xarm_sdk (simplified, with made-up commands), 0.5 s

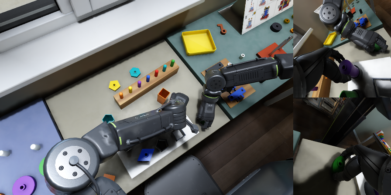R 322 -185 772, -1 0 -100, -81 58 1, 51, tips 13 8 105, 20 73 105, 4 70 105, -8 36 47, -18 35 43. L 405 -83 863, 0 0 -100, -50 87 0, 45, tips 12 -10 105, 21 -68 105, 6 -68 105, -9 -36 47, -18 -35 43. Base. Camera 300 172 1535, 29 -24 -93, -54 -84 5
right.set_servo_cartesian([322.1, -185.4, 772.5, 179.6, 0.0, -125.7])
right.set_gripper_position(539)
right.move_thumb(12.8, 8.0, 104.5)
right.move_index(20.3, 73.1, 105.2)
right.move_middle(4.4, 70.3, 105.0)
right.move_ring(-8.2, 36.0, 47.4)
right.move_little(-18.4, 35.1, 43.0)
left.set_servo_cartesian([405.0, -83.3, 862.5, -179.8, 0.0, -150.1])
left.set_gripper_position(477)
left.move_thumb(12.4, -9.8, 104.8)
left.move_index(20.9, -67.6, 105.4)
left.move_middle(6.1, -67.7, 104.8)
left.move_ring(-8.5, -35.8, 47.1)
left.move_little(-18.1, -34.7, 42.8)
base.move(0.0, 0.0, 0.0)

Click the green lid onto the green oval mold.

right.set_servo_cartesian([321.9, -185.7, 773.4, 179.7, -0.1, -125.7])
right.set_gripper_position(389)
right.move_thumb(14.0, 31.4, 100.6)
right.move_index(18.3, 60.3, 104.7)
right.move_middle(5.4, 60.2, 103.2)
right.move_ring(-8.2, 36.0, 48.4)
right.move_little(-18.4, 35.1, 44.0)
left.set_servo_cartesian([404.8, -82.3, 865.3, -179.8, 0.1, -150.2])
left.set_gripper_position(678)
left.move_thumb(12.5, -1.1, 103.7)
left.move_index(20.4, -76.8, 105.4)
left.move_middle(5.6, -78.3, 105.3)
left.move_ring(-8.5, -33.8, 50.7)
left.move_little(-17.6, -33.2, 46.4)
